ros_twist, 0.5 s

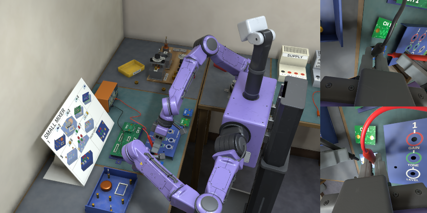R 380 223 67, 16 36 -92, 12 -93 -34, 10. L 387 311 54, -2 -51 -86, 11 -86 50, 10. Base. Camera -6 1286 1246, 25 -73 -64, -94 -35 3

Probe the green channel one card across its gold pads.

right_twist: {linear: {x: 0.089, y: 0.007, z: 0.040}, angular: {x: 0.00, y: 0.00, z: 0.00}}
right_gripper: {position: 0.000}
left_twist: {linear: {x: 0.109, y: -0.002, z: 0.036}, angular: {x: 0.00, y: 0.11, z: -0.24}}
left_gripper: {position: 0.000}
cmd_vel: {linear: {x: 0.000, y: 0.000}, angular: {z: 0.000}}
